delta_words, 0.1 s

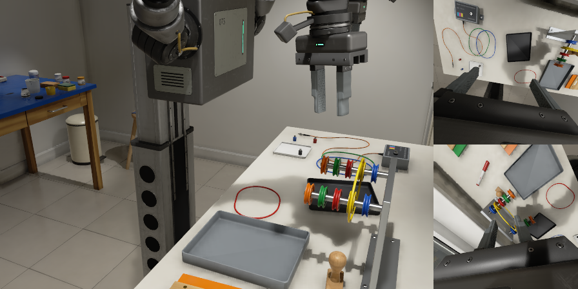R 194 199 670, 10 99 -9, -59 13 79, 37. L 323 163 1019, 0 100 0, -45 0 -89, 110. Camera 528, 0 37 93, 100 1 0

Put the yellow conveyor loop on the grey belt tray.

R right 25 down 10 away 9 tipnear 1 ccw 9 close 7 L right 0
